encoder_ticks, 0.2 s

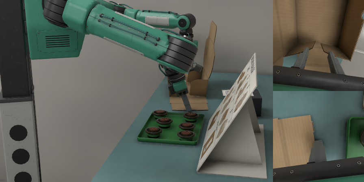R joints 68 30 -100 108 -135 79 -81, 533 -104 895, 33 -8 -94, -21 -98 1, 0. L joints 62 43 -70 88 70 -90 -67, 629 272 969, -1 1 -100, -95 32 1, 49. Torso joints 764. Base. Camera 39 -1739 1475, 17 94 -29, 98 -18 -2
2821,2394,906,3272,507,2946,1124,0,2754,2534,1251,3053,2846,1023,1289,49,764,0,0,2048

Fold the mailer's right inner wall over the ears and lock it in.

2822,2399,912,3278,506,2933,1126,0,2743,2534,1244,3045,2841,1033,1287,51,763,0,0,2049
